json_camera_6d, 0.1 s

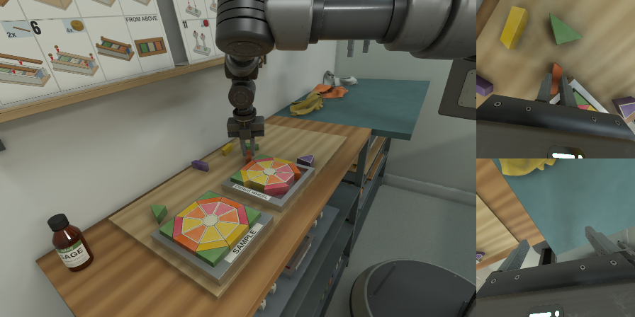R 496 -442 1026, 10 88 47, 77 -37 52, 110. L 35 -23 823, 11 78 62, 99 -3 -14, 17. Base. Camera 420, -10 -88 -47
{"right": {"position": [0.496, -0.442, 1.026], "rotation": [-0.629, -0.314, 0.711, 0.771, -0.365, 0.521], "gripper": 0.110}, "left": {"position": [0.035, -0.023, 0.823], "rotation": [0.097, -0.625, 0.775, 0.989, -0.026, -0.144], "gripper": 0.017}, "base": [0.000, 0.000, 0.000]}

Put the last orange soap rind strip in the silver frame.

{"right": {"position": [0.496, -0.442, 1.026], "rotation": [-0.629, -0.315, 0.710, 0.771, -0.365, 0.522], "gripper": 0.110}, "left": {"position": [0.033, -0.040, 0.814], "rotation": [0.097, -0.625, 0.775, 0.989, -0.026, -0.144], "gripper": 0.014}, "base": [0.000, 0.000, 0.000]}
